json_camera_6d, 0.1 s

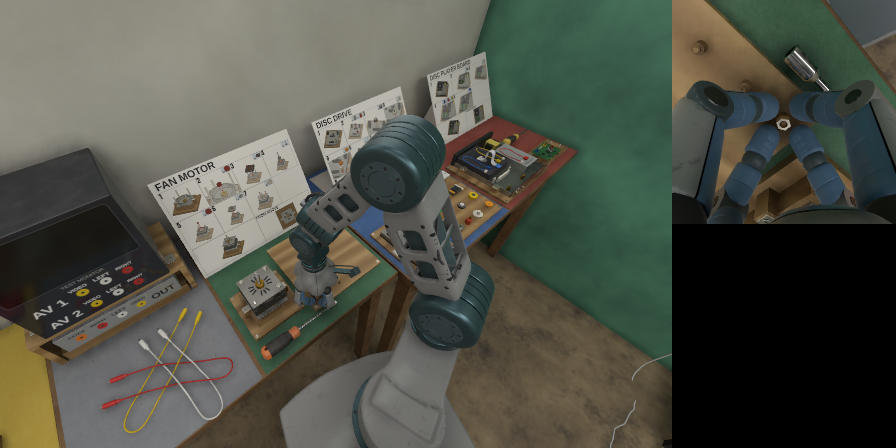R -51 196 811, 0 66 75, -77 48 -42, 19, tips 0 -19 157, 19 0 157, 0 19 157, -19 0 157. Base. Camera 1562, 0 -66 -75
{"arm": {"position": [-0.051, 0.196, 0.811], "rotation": [0.635, 0.577, -0.513, -0.772, 0.476, -0.421], "gripper": 0.019, "thumb": [0.000, -0.019, 0.157], "index": [0.019, 0.000, 0.157], "middle": [0.000, 0.019, 0.157], "ring": [-0.019, 0.000, 0.157]}, "base": [0.000, 0.000, 0.000]}

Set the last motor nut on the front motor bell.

{"arm": {"position": [-0.051, 0.197, 0.812], "rotation": [0.642, 0.572, -0.510, -0.766, 0.481, -0.426], "gripper": 0.020, "thumb": [0.000, -0.020, 0.157], "index": [0.020, 0.000, 0.157], "middle": [0.000, 0.020, 0.157], "ring": [-0.019, 0.000, 0.157]}, "base": [0.000, 0.000, 0.000]}
